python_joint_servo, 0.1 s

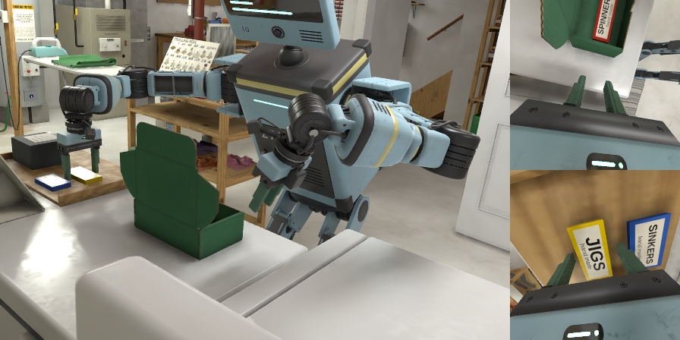R joints 112 59 -85 89 87 -90 -62, 543 -392 28, -1 1 -100, 100 4 -1, 77. L joints 119 56 -78 96 111 -85 -48, 529 256 142, 0 -43 -90, -100 -3 1, 34. Torso joints 386. Base. Camera 1234 807 517, -73 -60 -33, -65 76 7
right.servo_j([1.955, 1.029, -1.477, 1.558, 1.521, -1.571, -1.082])
right.gripper.move(0.077)
left.servo_j([2.071, 0.983, -1.362, 1.667, 1.932, -1.487, -0.830])
left.gripper.move(0.034)
torso.move(0.386)
base.move(0.000, 0.000, 0.000)

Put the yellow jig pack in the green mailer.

right.servo_j([1.944, 1.029, -1.483, 1.557, 1.515, -1.553, -1.081])
